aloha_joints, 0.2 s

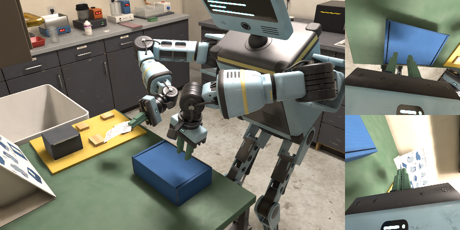R joints 131 49 -123 128 -8 -70 30, 591 -194 996, 98 12 -15, 17 -12 98, 0. L joints 143 20 -115 79 124 -70 49, 577 72 997, 1 -21 -98, 0 -98 21, 26. Torso joints 389. Base. Camera 1094 653 1562, -56 -68 -48, -75 66 -5
[2.492, 0.344, -2.009, 1.375, 2.164, -1.223, 0.862, 0.24, 2.284, 0.856, -2.153, 2.238, -0.131, -1.217, 0.526, 0.00, 0.389, 0.000, 0.000, 0.000]

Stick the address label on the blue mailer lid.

[2.492, 0.344, -2.010, 1.375, 2.164, -1.224, 0.862, 0.24, 2.268, 0.910, -2.154, 2.326, -0.252, -1.045, 0.503, 0.00, 0.389, 0.000, 0.000, 0.000]
